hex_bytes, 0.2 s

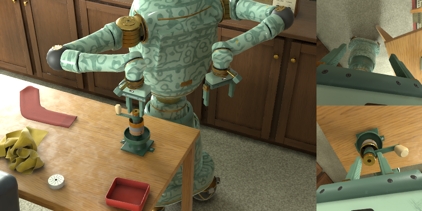R -94 1097 1475, 0 100 0, -89 0 46, 41. L 232 1129 1604, 0 100 1, -87 0 -49, 110. Camera 1268, -1 59 81, 100 1 0

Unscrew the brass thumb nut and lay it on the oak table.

7FB8057FC800800800A13800800800800800800000
